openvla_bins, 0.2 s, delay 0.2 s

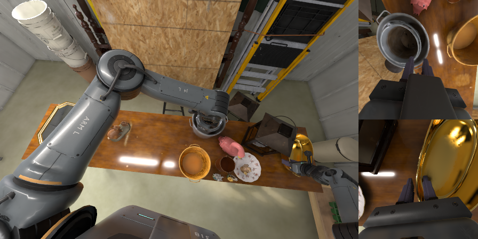R 705 275 815, 2 1 100, 99 -10 -2, 26. L 146 26 682, 8 26 96, -58 80 -16, 24. Base. Camera 1665, 0 -36 -93

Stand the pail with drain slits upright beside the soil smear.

127 129 123 128 128 128 71 128 128 128 128 128 128 66 128 128 128
